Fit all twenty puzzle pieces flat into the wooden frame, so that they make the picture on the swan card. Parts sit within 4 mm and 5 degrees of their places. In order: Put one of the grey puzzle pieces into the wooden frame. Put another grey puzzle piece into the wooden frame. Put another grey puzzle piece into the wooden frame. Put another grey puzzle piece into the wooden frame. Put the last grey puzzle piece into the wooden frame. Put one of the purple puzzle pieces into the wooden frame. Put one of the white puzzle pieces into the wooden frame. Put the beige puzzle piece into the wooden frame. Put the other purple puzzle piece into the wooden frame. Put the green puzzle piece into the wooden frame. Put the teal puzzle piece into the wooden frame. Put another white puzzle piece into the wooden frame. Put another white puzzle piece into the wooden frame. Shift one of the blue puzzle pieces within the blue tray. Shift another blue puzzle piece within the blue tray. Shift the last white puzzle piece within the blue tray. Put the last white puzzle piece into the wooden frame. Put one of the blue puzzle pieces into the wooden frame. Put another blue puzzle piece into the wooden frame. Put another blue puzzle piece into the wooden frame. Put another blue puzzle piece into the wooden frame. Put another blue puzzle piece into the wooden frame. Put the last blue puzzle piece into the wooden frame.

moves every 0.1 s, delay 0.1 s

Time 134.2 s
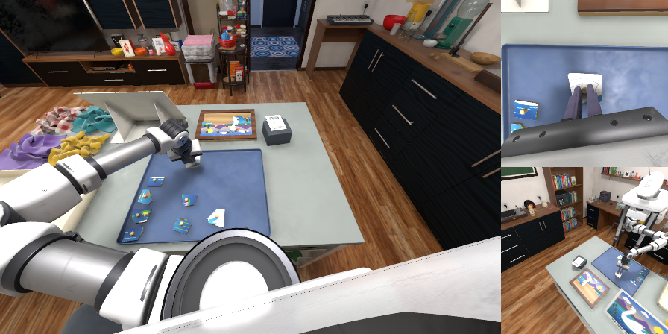C553 R437636366488593534595500531010e409558267

R521500559
R521500559
R521499559501501501500
R521500558
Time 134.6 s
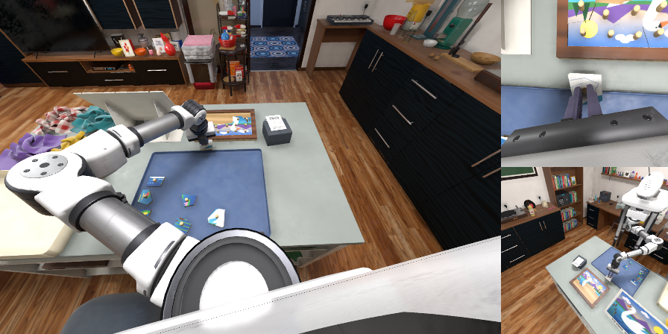C553 R447636395489593534595500530010e421563298

R520500559501501500500
R520500559
R520500558
R519500557
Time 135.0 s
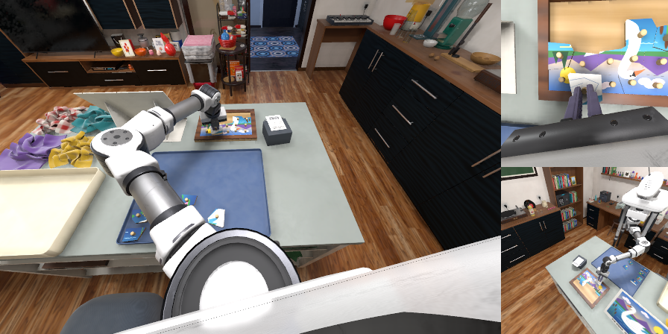C553 R457636421490593534596500529010e439569319

R517502551
R514506543501501501500
R508509528
R503511514
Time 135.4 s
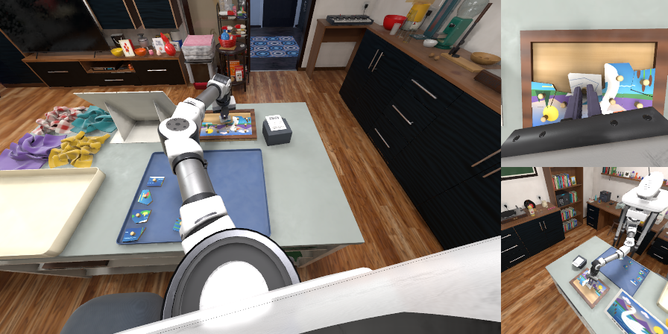C553 R463638440490593534596500528010e458574331

R498507506
hold
hold
hold
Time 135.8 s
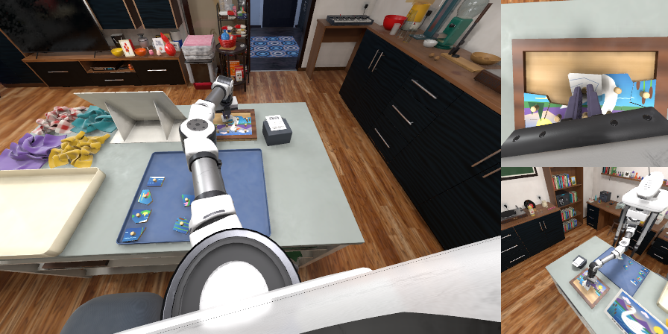C553 R464641444489593535596501528010e465577334

hold
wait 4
R502500501500499500500
R503500501
R503501500
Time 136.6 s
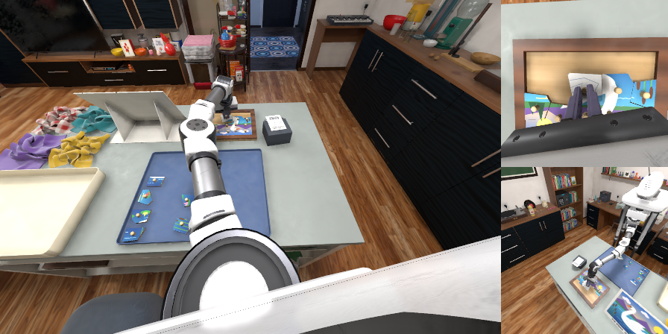C553 R464641444489593535596500529010e465577334

R502502500
R500502500
R500503500
R500503500
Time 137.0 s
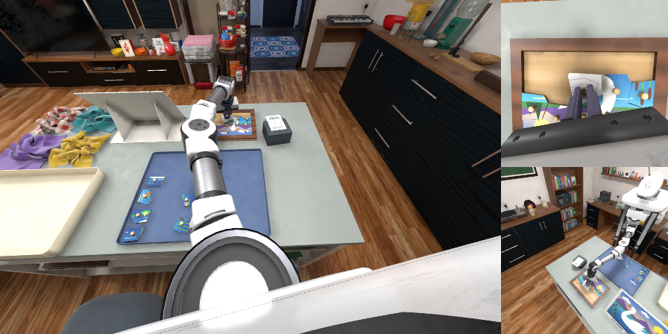C553 R465641444489593535596501529010e465578334

R500503500
R500504499
R500506498
R501500500
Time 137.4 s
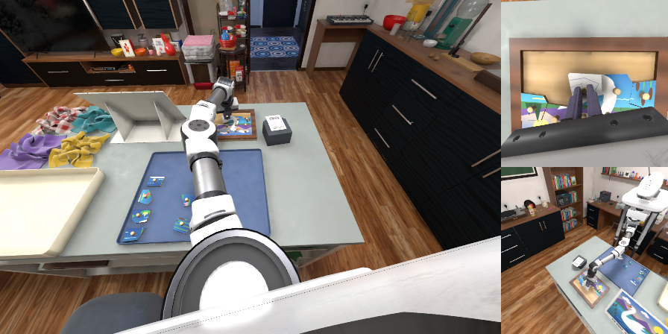C553 R465642444489593535596500529010e464578334

hold
hold
hold
R500500500
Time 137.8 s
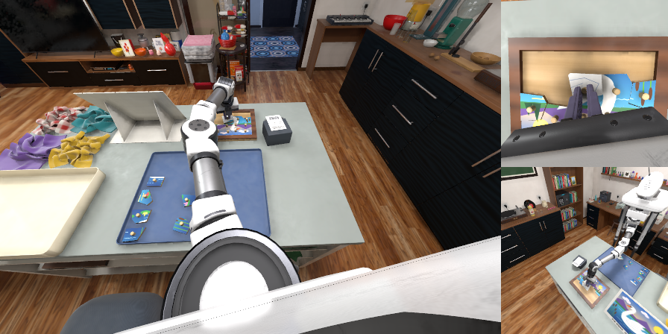C553 R465642444489593535596501529010e465578334

hold
R501500499
R501498499
hold
R500498500
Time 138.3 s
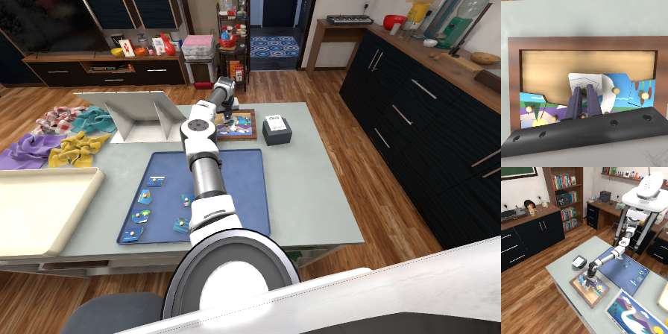C553 R466642444489593535596501529010e465577334

R500499501
R499501501
R500503500
R500503500
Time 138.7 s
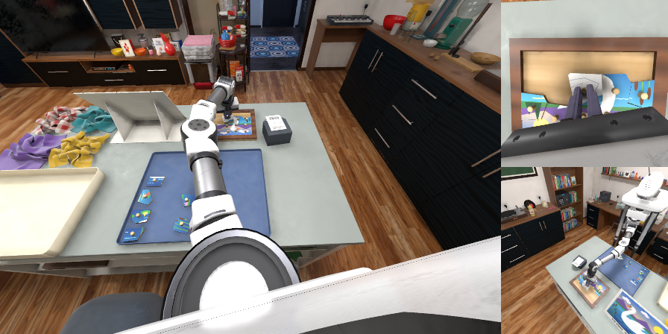C553 R465642444489593535596501529010e465578334

R500503499
R500504498
R500500500500500500500
R501500500
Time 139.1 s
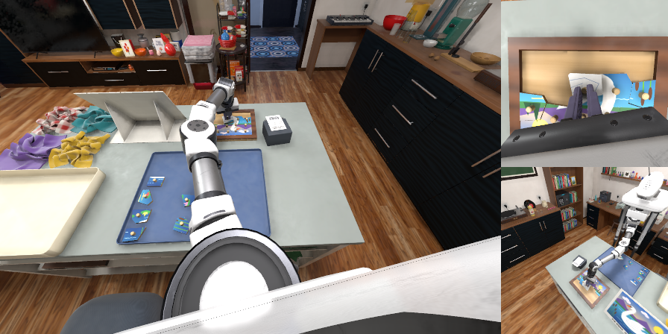C553 R465642444489593536596500529010e464578334

hold
hold
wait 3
R501500499
R501498499
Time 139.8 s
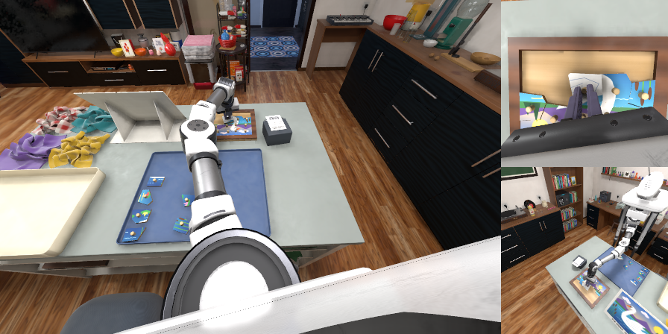C553 R466642444489593535596500529010e465578334

R500498499499501500500
R499498500
R498500500
R499501500
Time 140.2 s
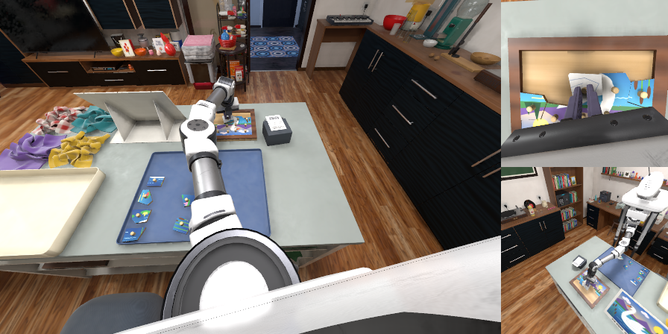C553 R466642444489593535596501528010e465577334

R499502500
R500503500
R500504500
R500505499
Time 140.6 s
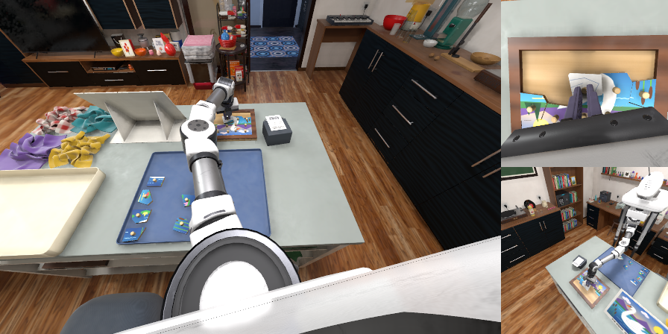C553 R465642444489593535596500528010e465578334

R500500500
hold
hold
hold
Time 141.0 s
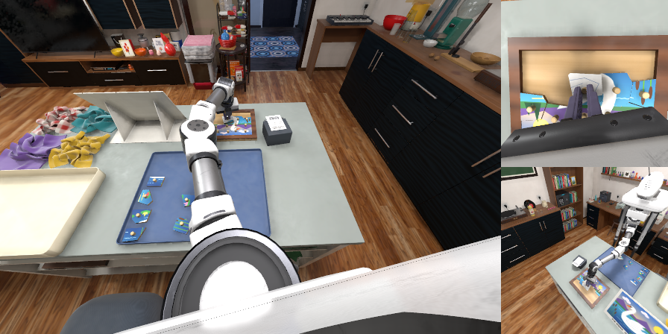C553 R465642444489593535596501528010e465578334

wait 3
R500498500
R500497500
R499497501
R499499501
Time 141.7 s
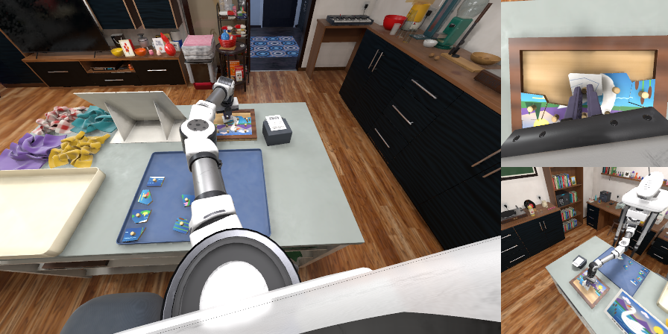C553 R465641444489593535596501528010e465577334

R500501501
R500503500
R500503500
R500503500
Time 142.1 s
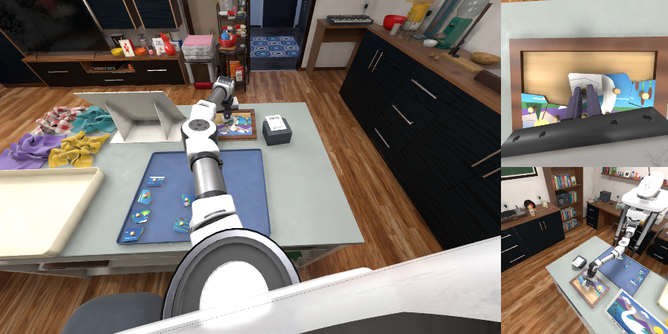C553 R465642444489593535596501528010e465578334

R500504499
R500505498
R500500500
R501500500
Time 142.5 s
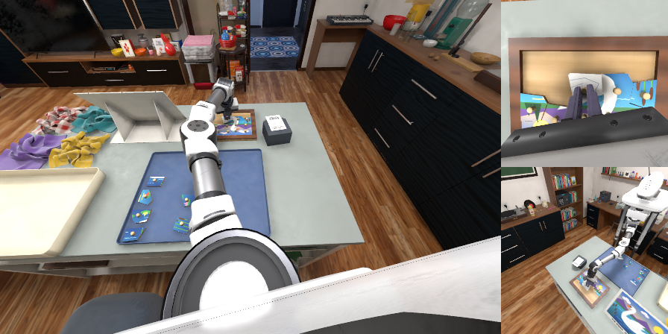C553 R465642444489593536596500529010e465578334

hold
hold
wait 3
R501499500
R501498500
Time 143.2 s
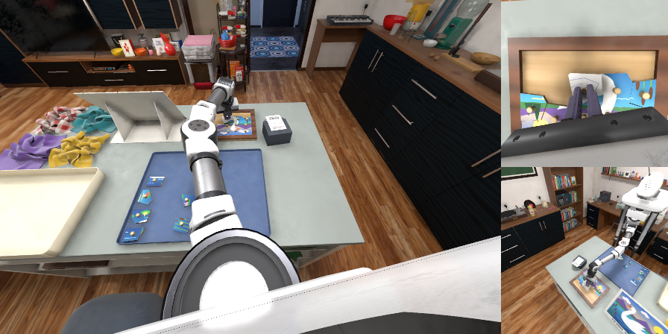C553 R465642444489593535596501528010e465578334

R501497500
R500498500
R499500501
R499502501
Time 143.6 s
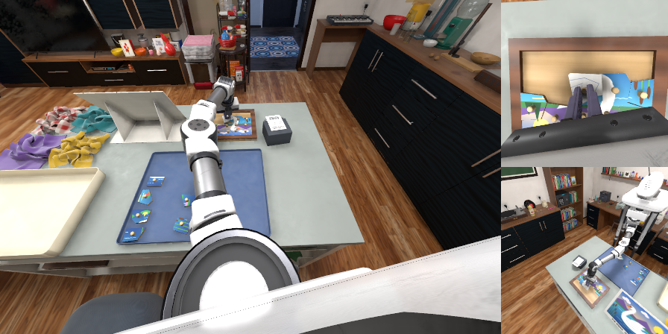C553 R466641444489593535596501528010e465577334

R500503500
R500503500
R500504499
R500505498
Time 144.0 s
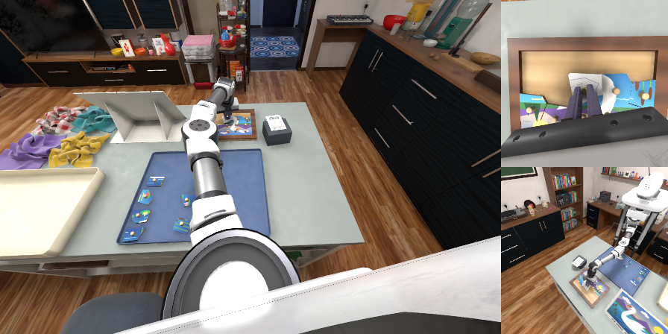C553 R465642444489593535596501528010e466578334

R500500500500500500500
R501500500
hold
hold
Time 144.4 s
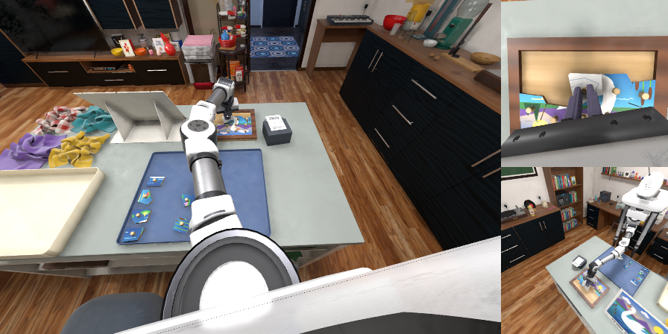C553 R466642444489593535596500529010e465578334

hold
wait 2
R501499499
R501498499
R499497499499500500500
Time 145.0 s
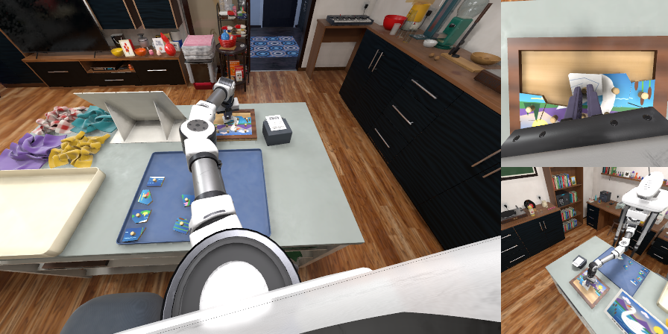C553 R466642444489593535596500528010e464577334

R497498500
R498500500
R499502500
R500503500
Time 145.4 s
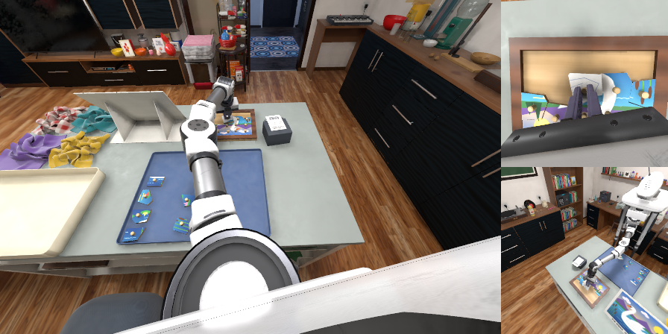C553 R465642444489593535596501529010e465577334

R500503500
R500503499
R501505498
R500500500500500500500
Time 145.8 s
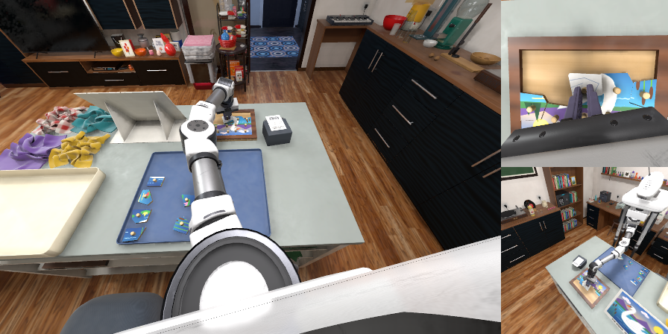C553 R465642444489593535596500529010e464578334

R501501500
hold
hold
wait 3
R502500499
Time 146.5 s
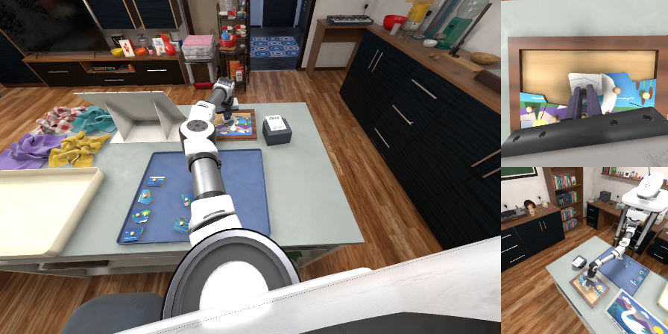C553 R465642444489593535596500529010e464578334

R502498499
R501497500
hold
R500500501
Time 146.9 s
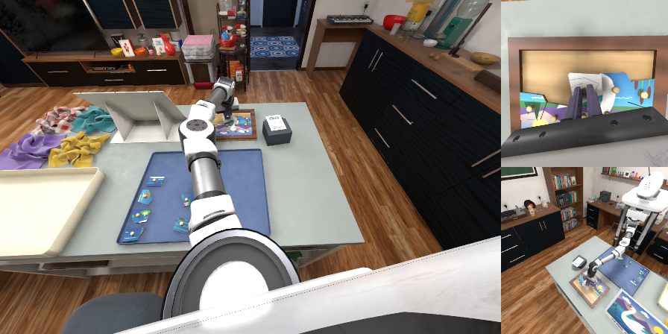C553 R466642444489593535596500529010e464577334

R500502501
R500503500
R500503500
R500504499
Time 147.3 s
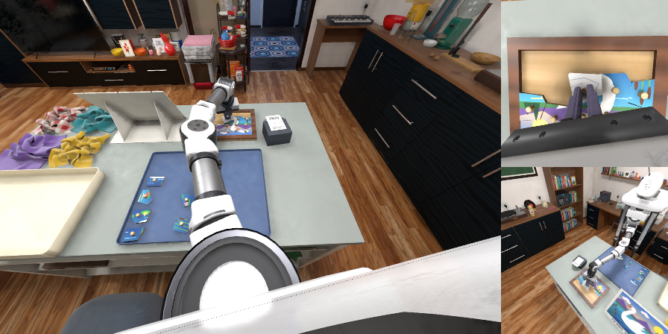C553 R466642444489593535596500529010e465578334

R500500500
hold
R500501501
hold
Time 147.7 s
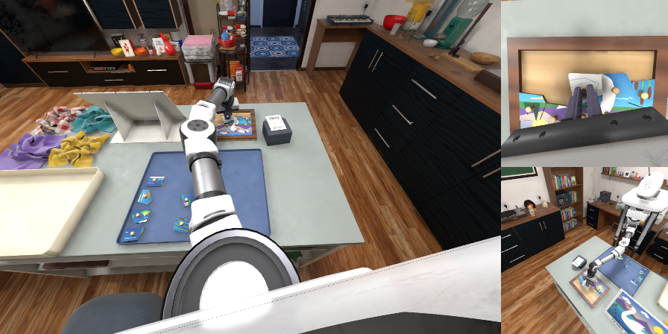C553 R466642444489593535596500529010e465578334

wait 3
R500500500
R500498500
R499497501
R498498502
R498500501
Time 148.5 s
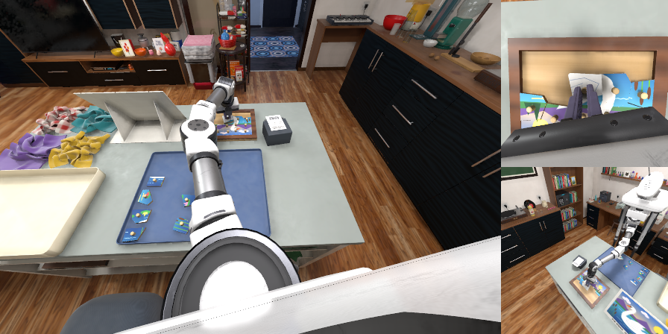C553 R465641444489593535596500529010e466578334

R499502500
R499503500
R500503500
R500504499
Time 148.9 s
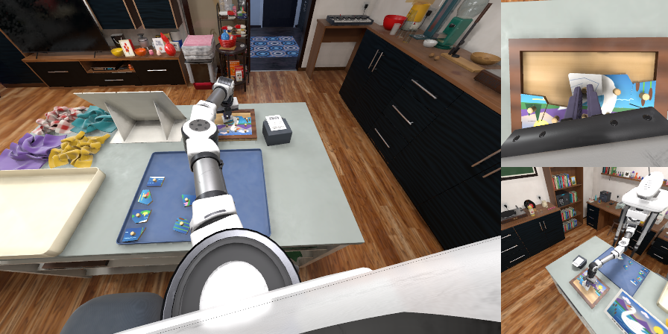C553 R465642444489593535596500529010e466578334

R500505498
R500500500500500500500
hold
hold
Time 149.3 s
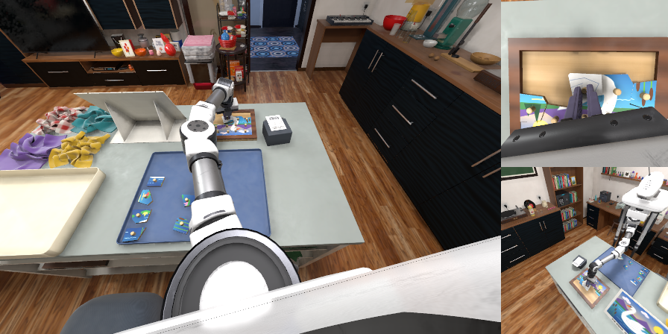C553 R465642444489593536596500529010e465578334

hold
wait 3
R500499500
R500497500
R500497500
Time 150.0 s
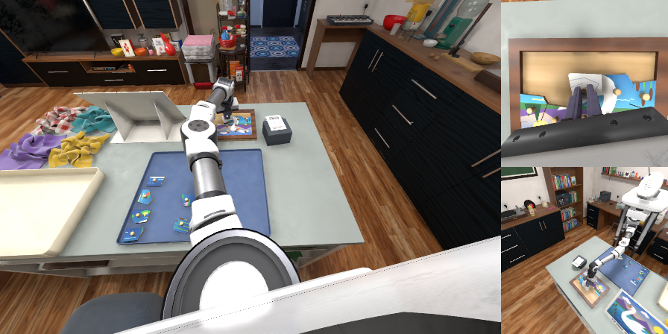C553 R465642444489593536596500529010e465578334

R500498499
R500500499
R499502500
R499503500
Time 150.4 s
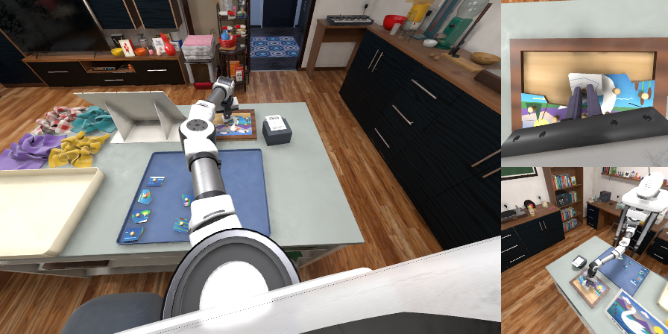C553 R465642444489593536596500529010e464577334

R500503500
R500503499
R501504499
R500505498
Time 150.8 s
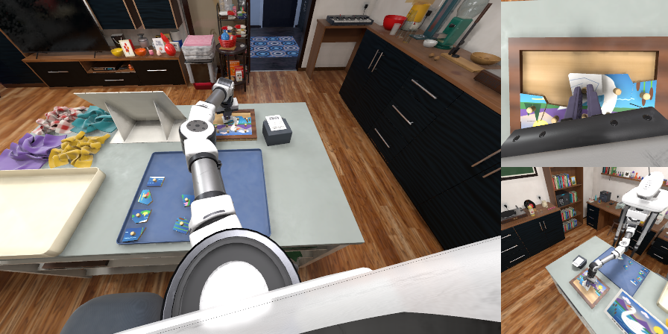C553 R465642444489593536596500529010e464578334

R501500500
R501500500
hold
hold
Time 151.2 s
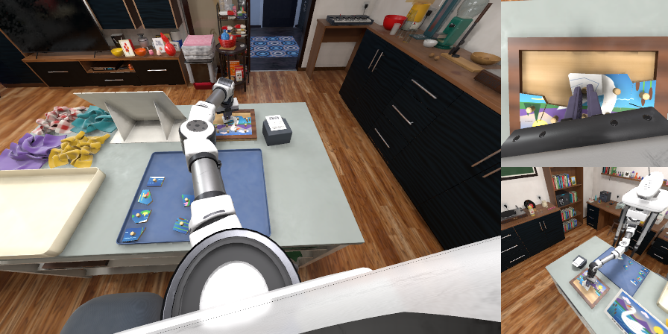C553 R465642444489593536596500529010e464578334

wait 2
R501499499
R501496499
R498495500
R496496500
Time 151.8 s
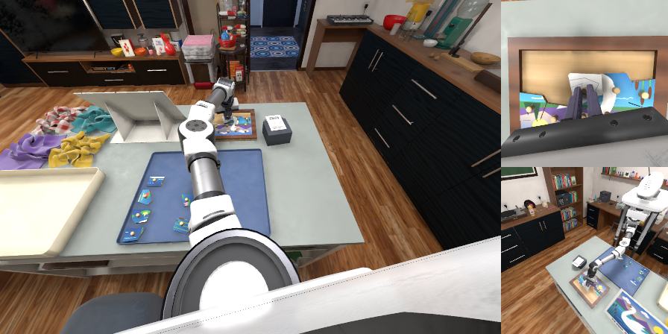C553 R466641444489593536596500529010e464577333

hold
hold
hold
hold
hold
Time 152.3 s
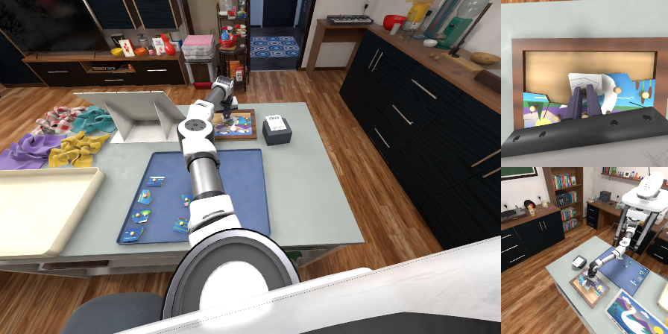C553 R465641444489593536596500529010e463577333

R499500500500501500500
R498501500
R498503500
R499504500
R500505500
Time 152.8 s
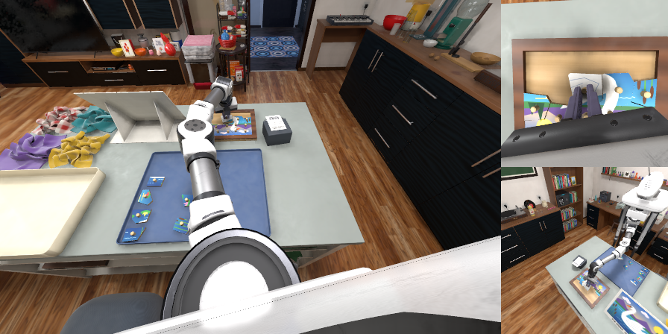C553 R464642444490593536596500528010e463578333

R500505500
R500504500
R501503500
hold
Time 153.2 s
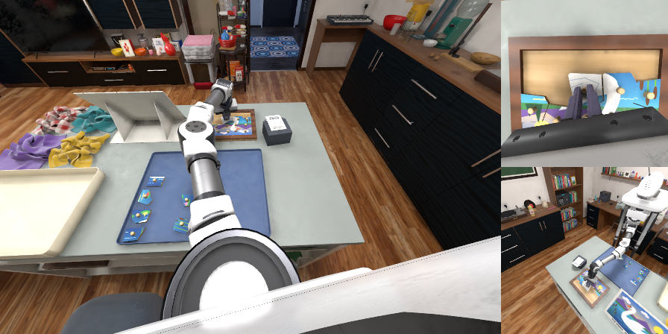C553 R464643444490593536596500528010e464578333

R502501499
hold
hold
hold
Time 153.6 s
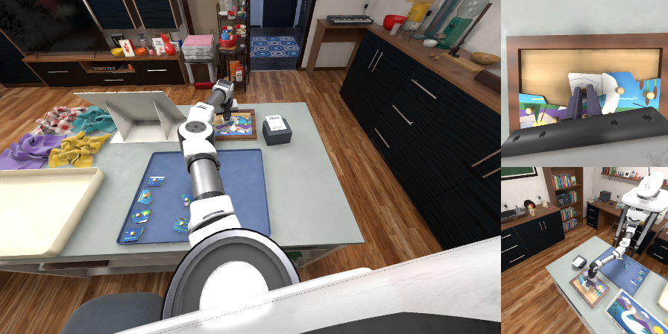C553 R465644443490593536596500528010e463578333

hold
hold
R501501499
hold
hold
R500501500500500500515
R500501500500500500509
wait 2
